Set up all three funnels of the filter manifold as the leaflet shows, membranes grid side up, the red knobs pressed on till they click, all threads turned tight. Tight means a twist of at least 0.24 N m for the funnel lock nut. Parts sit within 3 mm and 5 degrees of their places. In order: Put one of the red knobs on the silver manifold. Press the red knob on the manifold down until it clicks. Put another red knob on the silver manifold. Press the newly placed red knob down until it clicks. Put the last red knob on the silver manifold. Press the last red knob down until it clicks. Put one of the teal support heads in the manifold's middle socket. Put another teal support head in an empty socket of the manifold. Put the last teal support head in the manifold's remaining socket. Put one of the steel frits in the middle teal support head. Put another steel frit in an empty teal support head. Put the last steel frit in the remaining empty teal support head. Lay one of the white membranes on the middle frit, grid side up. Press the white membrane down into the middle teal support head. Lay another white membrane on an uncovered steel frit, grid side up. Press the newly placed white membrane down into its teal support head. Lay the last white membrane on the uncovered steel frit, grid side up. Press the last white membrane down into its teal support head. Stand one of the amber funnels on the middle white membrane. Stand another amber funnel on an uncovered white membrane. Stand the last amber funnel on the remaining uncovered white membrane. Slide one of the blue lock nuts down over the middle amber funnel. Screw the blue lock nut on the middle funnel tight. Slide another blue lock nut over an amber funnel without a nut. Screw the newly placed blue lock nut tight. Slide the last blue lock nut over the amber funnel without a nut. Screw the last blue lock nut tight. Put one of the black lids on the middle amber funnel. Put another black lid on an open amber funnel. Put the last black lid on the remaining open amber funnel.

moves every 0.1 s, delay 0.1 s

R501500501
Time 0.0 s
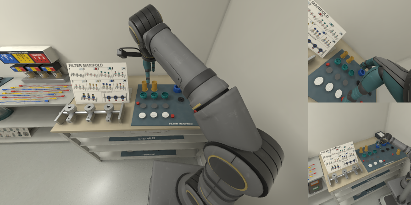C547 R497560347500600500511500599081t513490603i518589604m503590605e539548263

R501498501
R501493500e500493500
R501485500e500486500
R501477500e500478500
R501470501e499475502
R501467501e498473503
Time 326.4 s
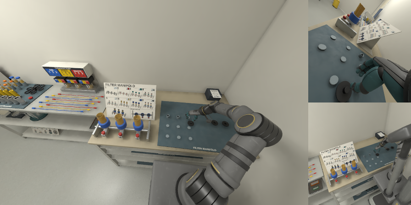C547 R575670363500600500410500544028t512519604i518560606m504560605e586578292

R509506501
hold
hold
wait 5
R500508500
R500517501
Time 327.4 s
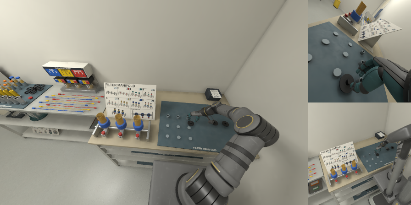C547 R577671363500600500410500544028t512519604i518560606m504560605e587580292

R501524501
R501524501
R501517500
hold
hold
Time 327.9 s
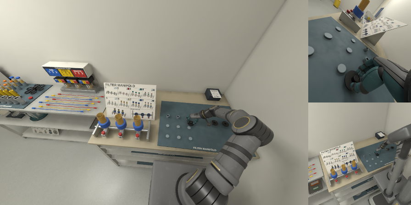C547 R577679363499600500410500544028t513519604i518560606m504560605e589585294

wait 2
R500500500t500506500i500493500m500495500
Rt500511500i500488500m500489500
Rt500503499i500497499m500499500
Rt501506499i500496499m500499500
R500500500t500503500i500496500m500496500
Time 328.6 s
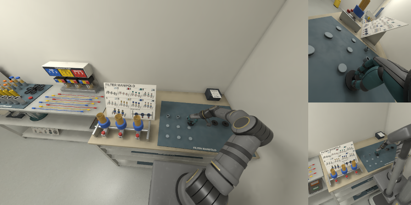C547 R577680363500600500410500544015t513526604i518552605m504554605e589585294

Rt500502500i500496500m500495500
Rt500497500i500501500m500495500
Rt500503499i500497499m500501500
Rt501506499i500496499m500501500
Rt500504499
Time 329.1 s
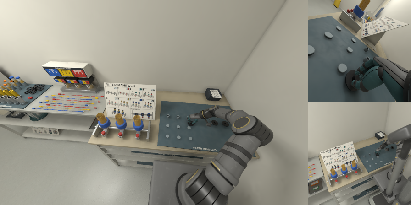C547 R577680363500600500410500544011t513527604i518550606m503551605e589585294

R500494500
R500484500
R499468500t501504500i499496499
R497451500500499500500
R493439499
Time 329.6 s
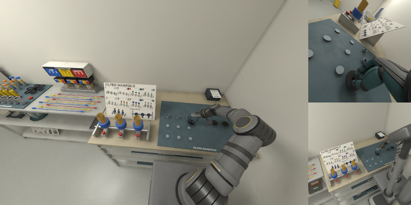C547 R576669363500600500410500544011t512527605i518550606m503551605e587580292

R489434499500498500500
R483433498500498500500
R477435498500497500500
R469438496500497500500t501505498m500499499
R461443495500496500500t501506498i500494498m500498499
